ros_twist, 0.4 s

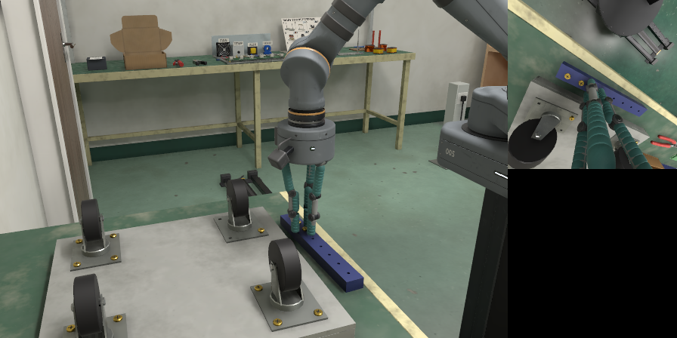R 455 -40 815, -1 0 -100, -98 19 1, 20. Base. Camera 754 651 1215, -26 -90 -36, -96 29 -2

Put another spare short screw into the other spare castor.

twist: {linear: {x: -0.002, y: -0.001, z: 0.000}, angular: {x: 0.01, y: 0.00, z: 0.00}}
gripper: {position: 0.000}
cmd_vel: {linear: {x: 0.000, y: 0.000}, angular: {z: 0.000}}
